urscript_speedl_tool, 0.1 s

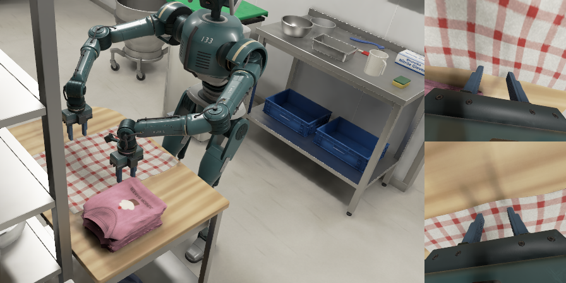R -393 1055 1414, 0 100 -1, 72 1 69, 48. L -165 1056 1194, 0 100 1, 72 -1 69, 48. Base. Camera 1892, 8 58 81, 99 -14 0

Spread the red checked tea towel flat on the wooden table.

speedl(in_tool([0.001, 0.009, 0.021, 0.00, 0.00, 0.00]), a=5) # right
rq_move(143) # right
speedl(in_tool([-0.001, 0.014, 0.014, 0.00, 0.00, 0.00]), a=5) # left
rq_move(144) # left
set_base([0.000, 0.000, 0.00])
